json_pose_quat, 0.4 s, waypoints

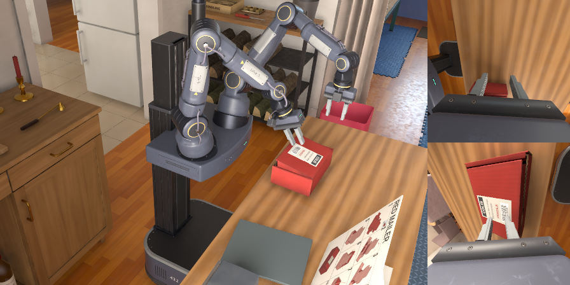R 423 -33 133, 46 15 -88, -89 4 -46, 27. L 496 190 162, -1 0 -100, 100 -3 -1, 50. Base. Camera 783 -1352 990, -39 74 -55, 87 49 3
{"right": {"position": [0.423, -0.033, 0.133], "rotation": [0.223, -0.682, 0.687, -0.110], "gripper": 0.027}, "left": {"position": [0.496, 0.190, 0.162], "rotation": [0.002, -0.716, -0.698, 0.002], "gripper": 0.050}, "base": [0.000, 0.000, 0.000]}

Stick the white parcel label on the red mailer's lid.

{"right": {"position": [0.441, -0.033, 0.134], "rotation": [0.172, -0.684, 0.701, 0.104], "gripper": 0.033}, "left": {"rotation": [0.003, -0.716, -0.698, 0.002]}}
